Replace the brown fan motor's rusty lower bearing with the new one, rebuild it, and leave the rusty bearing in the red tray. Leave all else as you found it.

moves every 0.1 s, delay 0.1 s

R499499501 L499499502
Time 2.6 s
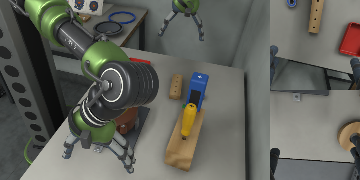C541 R479612322500600500599500484126t500425646i512574647m488574647e441539384 L542600446500600500401500516126t500575645i512426647m488426647e489519488

R500498500499503497500 L501497500499497498500
R501497499498507494500 L505493498497493496500
R502495498497512488500 L510487496495486493500
R502492497496517483500 L514479495493480490500
R503489497495520480500 L513472495491476488500
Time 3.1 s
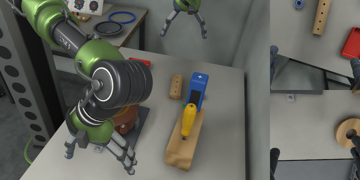C541 R480611321506600498597494478126t500425646i512574647m488574647e439540385 L543599445504600498400504509126t500575645i512426647m488426647e488521490

R503485497495523479500 L509466496489474488500
R503481497496523479500 L504461498488473489500
R502477496497524478500 L499458499488473491500
R501473497498524478500 L494457498488473492500
R500470498498524478500 L489457495489472493500
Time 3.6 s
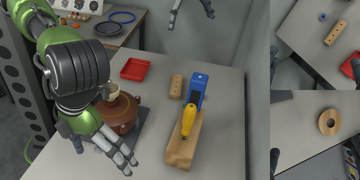C541 R482604319534593485577463449126t500425646i512574647m488574647e430544391 L548583443523596488407518468126t500575645i512426647m488426647e477532498

R499467499499524478500 L486461489489472493500
R499464501500524478500 L486466481490471494500
R498461502501523478500 L486472473491471494500
R498459504502523478500 L487477465492470494500
R499458506504524479500 L487482457491471495500
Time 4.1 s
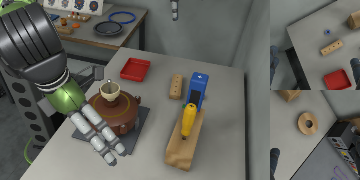C541 R482590318553579469541444428126t500425646i512574647m488574647e422547399 L543569435538592488430519431126t500575645i512426647m488426647e467538502

R500457508506524480500 L486483450489471495500
R502459510509524481500 L483484446487473495500
R505462512512524483500 L481483444485475495500
R510470514516523486500 L480484448485479496500
R515477516519522489500 L481486456486484497500
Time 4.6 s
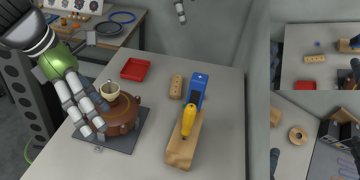C541 R484573321559568457498448415126t500425646i512574647m488574647e418548407 L538562414548587491464510407126t500575645i512426647m488426647e461539496

R519485518522521492500 L485490470489490498500
R522491521524520496500 L491494484
R524495523526519499500 L496497495497498499500
R525498526527517501500
R523500526525515502500
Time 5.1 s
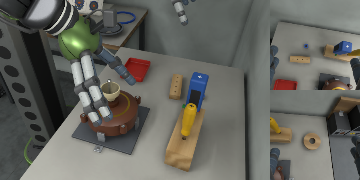C541 R492569329553577464468478408126t500425646i512574647m488574647e419548406 L533559404551585487475500403126t500575645i512426647m488426647e457539492

R518500524522512502500
R512499517515508502500
R506499510
hold
hold
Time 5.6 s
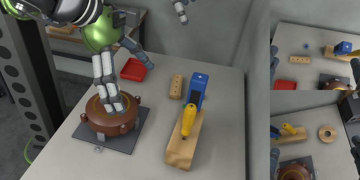C541 R498569336546586477456499410126t500425646i512574647m488574647e421548403 L533559404552585487476500403126t500575645i512426647m488426647e457539492

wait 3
R499498502 L499499502
R498498502
hold
hold
L499499502
hold
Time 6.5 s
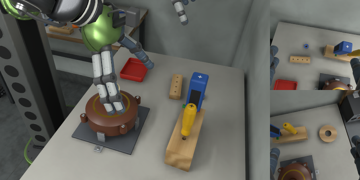C541 R498569337546586477456500410126t500425646i512574647m488574647e421548404 L533559404551585487475500403126t500575645i512426647m488426647e457539493

hold
R500499502
R500499503 L499499503 B500499500
R501499505 L500499505 B500498499
R502499507 L501499508500499500500 B500496498
R504499509 L502499510 B499495497
R505499511500499500500 L503499512 B499493496
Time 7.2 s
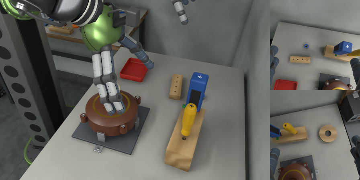C541 R498569337546586477456499410126t500425646i512574647m488574647e421548403 L533559404551585487475500403126t500575645i512426647m488426647e457539492

R506499513 L504499515500499500500 B499492495
R507499516500498500500 L504499518 B500491495
R510499519 L506500520500498500500 B499490494
R511499521500498500500 L507500523500498500500 B499488493
R512499523 L507499525500498500500 B499487493
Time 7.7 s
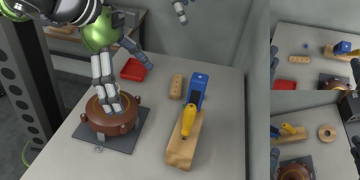C541 R498569336546586477456499410126t500425646i512574647m488574647e418548401 L533559403551585487475500403126t500575645i512426647m488426647e456540490

R512499524501498499500 L507499526500498500500 B499487492
R513499525500498499500 L508499528500498500500 B499486492
R514499527500497499500 L509499530500498500500 B499485491
R515499528500497500500 L509500532500497500500 B499484491
R516499529500497500500 L510499532500497500500 B498484491
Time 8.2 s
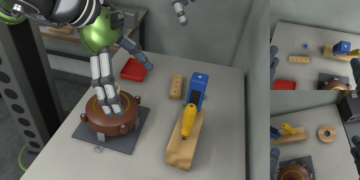C541 R498569335546586477456500410126t500425646i512574647m488574647e413549397 L533559403551585486475500403126t500575645i512426647m488426647e454542486

R516499529500497500500 L510499532500497500500 B498484491
R515499531 L510499533500497500500 B498483490
R516499531500498500500 L510499534 B499483490
R516499531500497500500 L510500534500497500500 B499483490
R517499530 L511500533 B499483491
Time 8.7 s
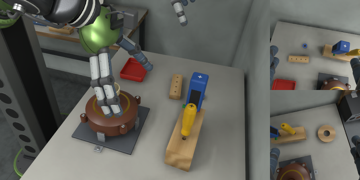C541 R497569335546586477455500411126t500425646i512574647m488574647e407549391 L533559402551585486475499403126t500575645i512426647m488426647e450544482

R516499530500497499500 L511500533500497500500 B498483491
R515499529500497499500 L510499532 B498484491
R514499529 L509499532500497499500 B499485491
R514499528500498500500 L508499531 B499485491
R515499527500498500500 L509499530501498500500 B499486492
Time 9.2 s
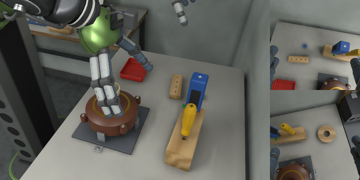C541 R498569335546586477456500410126t500425646i512574647m488574647e401549384 L533559402551585486475499403126t500575645i512426647m488426647e447546477

R514499525501497500500 L509500527501498500500 B499487492
R512499523 L508499525500498500500 B499488493
R511499521500498500500 L507499523500498500500 B499489494
R509499519 L505499521500498500500 B499490495
R508499518500498499500 L505499519 B499491495
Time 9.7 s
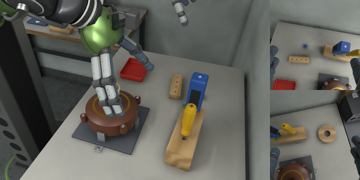C541 R498569335546586477456500410126t500425646i512574647m488574647e397549378 L533559402551585487475500403126t500575645i512426647m488426647e444546473

R507499515 L504500517500498500500 B499492495
R506499513 L504499514 B500494496
R505499510500499500500 L503499511 B500496497
R504499508 L503499509 B500497498
hold
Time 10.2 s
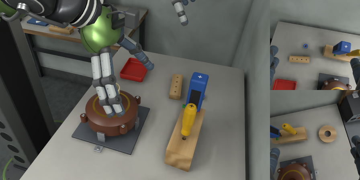C541 R498569336546586477456500410126t500425646i512574647m488574647e394549374 L533559403551585487476500403126t500575645i512426647m488426647e443547470

hold
R499499502
hold
hold
hold
hold
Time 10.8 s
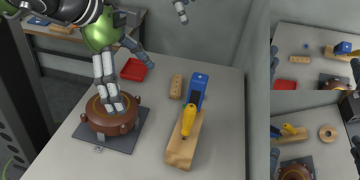C541 R499569336546586477456500410126t500425646i512574647m488574647e394549374 L534559404551585487476500403126t500575645i512426647m488426647e442547470

hold
R499498501e502504499 L499498501e502504499
Re504508498 Le504507498
Re505513497 Le506511496
Re507516496 Le507514495
Re508519495 Le509517494
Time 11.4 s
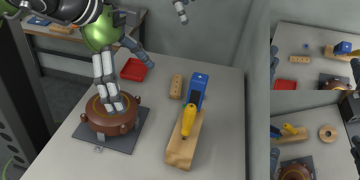C541 R498569336546586477456500410126t500425646i512574647m488574647e395551374 L533559404551585487476500403126t500575645i512426647m488426647e443549470

Re509522494 Le510519494
Re511524494 Le511521493
Re512525493 Le513522492
Re513526492 Le514523491
Re514526492 Le514523491
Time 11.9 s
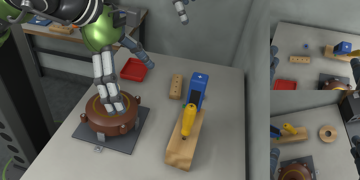C541 R499569336546586477456500410126t500425646i512574647m488574647e398560372 L534559404551585487476500403126t500575645i512426647m488426647e447557467

Re515526491 Le515522491
Re515525491 Le515521491
Re515523491 Le515520491
Re514521492 Le513518492
Re513518493 L499500501e512515492
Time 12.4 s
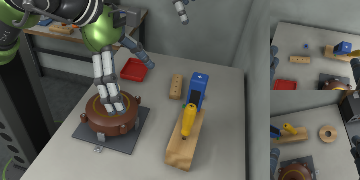C541 R499569336546586477456500410126t500425646i512574647m488574647e403570369 L534559404551585487476500403126t500575645i512426647m488426647e453566464

R499500501e511515494 Le510513494
Re509512495 Le508510495
hold
hold
hold
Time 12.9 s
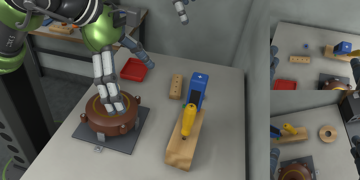C541 R499569336546586477456500410126t500425646i512574647m488574647e407576366 L534559404551585487476500403126t500575645i512426647m488426647e456571461

hold
R496505507501502502500t500506500i500494500m500494500 L500504495501501503500t500493500i500507500m500507500
R494509514503504504500t500512500i500488500m500488500 L502509489502501506500t500488500i500512500m500512500
R490515524505506507500t500511500i500489500m500489500 L505515481503502510500t500488500i500512500m500512500
R488519531507508509500t500511499i500490499m500490499 L506520476504503512500t500489500i500511500m500511500
R486522535508509510500t500511500i500489500m500489500 L507523473505504514500t500489500i500511500m500511500
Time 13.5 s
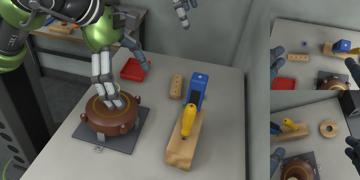C541 R496572341541589479452501412108t500437646i512562647m488562647e406577368 L535562400545589488474500403108t500563646i512438647m488438647e459570459

R485523537508510510500t500511500i500489500m500489500 L507523472505504515500t500489500i500511500m500511500
R485523538508510510500t500511500i500489500m500489500 L508523471505504516500t500489500i500511500m500511500
R485523538509510510500t500512500i500491500m500491500 L507523471505504516500t500496500i500503500m500503500
R485523538509509511500t500502500i500498500m500498500 L507524470505504515500t500479498i500516499m500516499
R485524537509509511500t500509500i500493500m500493500 L507524471505504515500t500497500i500502500m500502500
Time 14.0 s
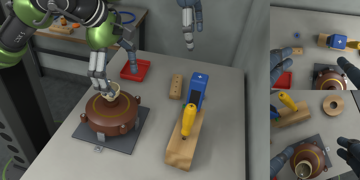C541 R490582356525596485440503420077t500453646i512547647m488547647e399578373 L538572388524597494469501405081t500549646i512451647m488451647e468563451

R485524537509509511500t500499500i500499500m500499500 L508524470505504515500t500480497i500517498m500517498
R484524537509510511500 L508524471505504515500t500507500i500496500m500496500
R485523537508510510500 L508523471505504515500i500495500m500495500
R485523536508509510500 L507522472505504515500t500512501
R488519530507508508500 L506519476504503512500
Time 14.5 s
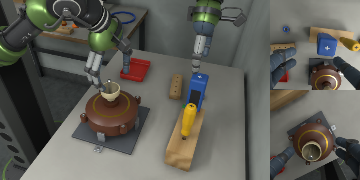C541 R485591370509599493430502428075t500453646i512545647m488545647e393578375 L540582376504600500464501407067t500542645i512458647m488458647e478552442

R490515523506506507500 L503515482503502510500
R493509515 L502509490
R496504508
hold
hold
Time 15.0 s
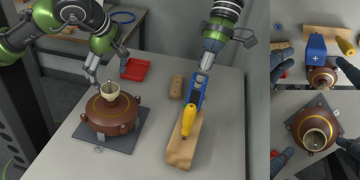C541 R481597379500600500425500434075t500453646i512545647m488545647e390578376 L542588369490599505461500408076t500547646i512454647m488454647e486541435

hold
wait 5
R499509500 L499510501t500496500i500505500m500505500
R499518500 L499521501
R499525501500501500500 L499533501t500495500i500505500m500505500
R499525501 L499538500t500495500i500505500m500505500
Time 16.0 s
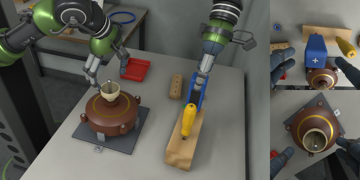C541 R481599379500600500425500434075t500453646i512545647m488545647e389578376 L542590369491599504461500408070t500545646i512457647m488457647e485542435

R499523501 L499537501i500503500m500503500
R499520501 L499534501t500484497i500513498m500513498
R499513501 L499528502t500495500i500504500m500504500
L499523502t500502500i500499500m500499500
L499514502t500507501
